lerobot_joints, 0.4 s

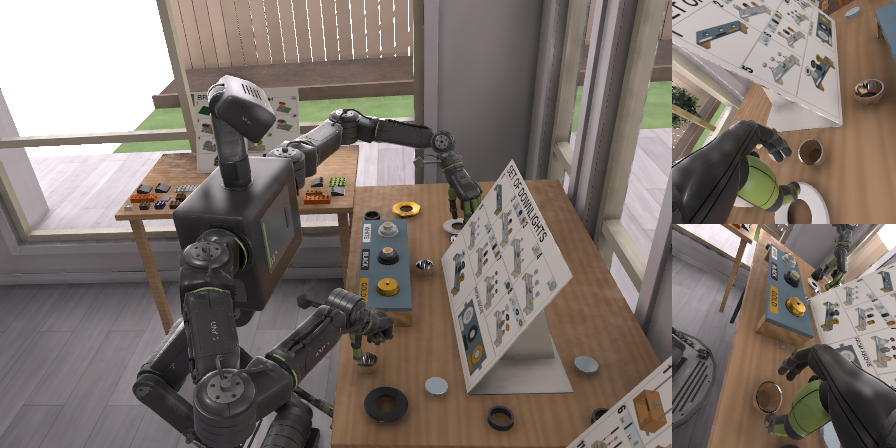R joints 80 62 -91 134 84 -50 -7, 317 -114 881, -1 -1 -100, 22 98 -1, 54, tips 15 12 125, 24 81 125, 6 82 126, -10 40 66, -21 39 59. L joints 84 81 -91 85 120 -55 -51, 466 435 892, 0 -5 -100, -72 70 -4, 35, tips 15 -22 124, 24 -72 126, 7 -72 125, -10 -40 66, -22 -39 60. Torso joints 372. Base. Camera 567 -977 1752, -27 81 -52, 96 27 -8
{"right_j1.pos": 79.5, "right_j2.pos": 62.4, "right_j3.pos": -90.7, "right_j4.pos": 134.2, "right_j5.pos": 83.8, "right_j6.pos": -50.1, "right_j7.pos": -6.7, "right_grip.pos": 56, "right_thumb_x.pos": 14.7, "right_thumb_y.pos": 12.3, "right_thumb_z.pos": 124.7, "right_index_x.pos": 24.1, "right_index_y.pos": 81.5, "right_index_z.pos": 125.5, "right_middle_x.pos": 6.0, "right_middle_y.pos": 81.5, "right_middle_z.pos": 125.9, "right_ring_x.pos": -9.9, "right_ring_y.pos": 40.0, "right_ring_z.pos": 66.0, "right_little_x.pos": -21.0, "right_little_y.pos": 39.3, "right_little_z.pos": 59.4, "left_j1.pos": 83.7, "left_j2.pos": 80.9, "left_j3.pos": -91.3, "left_j4.pos": 85.4, "left_j5.pos": 120.4, "left_j6.pos": -55.4, "left_j7.pos": -50.7, "left_grip.pos": 37, "left_thumb_x.pos": 14.9, "left_thumb_y.pos": -21.9, "left_thumb_z.pos": 124.3, "left_index_x.pos": 23.6, "left_index_y.pos": -72.0, "left_index_z.pos": 125.5, "left_middle_x.pos": 6.6, "left_middle_y.pos": -72.0, "left_middle_z.pos": 125.2, "left_ring_x.pos": -10.0, "left_ring_y.pos": -39.9, "left_ring_z.pos": 66.0, "left_little_x.pos": -21.5, "left_little_y.pos": -38.7, "left_little_z.pos": 59.7, "t1.pos": 372.0, "forward.pos": 0.0, "left.pos": 0.0, "turn_left.pos": 0.0}

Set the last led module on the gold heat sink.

{"right_j1.pos": 80.3, "right_j2.pos": 62.5, "right_j3.pos": -91.0, "right_j4.pos": 134.4, "right_j5.pos": 84.4, "right_j6.pos": -50.2, "right_j7.pos": -6.7, "right_grip.pos": 57, "right_thumb_x.pos": 14.6, "right_thumb_y.pos": 12.4, "right_thumb_z.pos": 124.7, "right_index_x.pos": 24.0, "right_index_y.pos": 82.1, "right_index_z.pos": 125.5, "right_middle_x.pos": 6.0, "right_middle_y.pos": 81.7, "right_middle_z.pos": 125.9, "right_ring_x.pos": -10.0, "right_ring_y.pos": 40.0, "right_ring_z.pos": 65.9, "right_little_x.pos": -21.4, "right_little_y.pos": 39.3, "right_little_z.pos": 58.8, "left_j1.pos": 84.2, "left_j2.pos": 63.2, "left_j3.pos": -93.2, "left_j4.pos": 65.5, "left_j5.pos": 116.9, "left_j6.pos": -49.6, "left_j7.pos": -39.1, "left_grip.pos": 36, "left_thumb_x.pos": 14.8, "left_thumb_y.pos": -22.1, "left_thumb_z.pos": 124.3, "left_index_x.pos": 23.6, "left_index_y.pos": -72.1, "left_index_z.pos": 125.5, "left_middle_x.pos": 6.6, "left_middle_y.pos": -71.8, "left_middle_z.pos": 125.1, "left_ring_x.pos": -10.1, "left_ring_y.pos": -39.9, "left_ring_z.pos": 65.7, "left_little_x.pos": -21.3, "left_little_y.pos": -38.7, "left_little_z.pos": 59.8, "t1.pos": 369.6, "forward.pos": -0.2, "left.pos": -0.2, "turn_left.pos": 0.0}
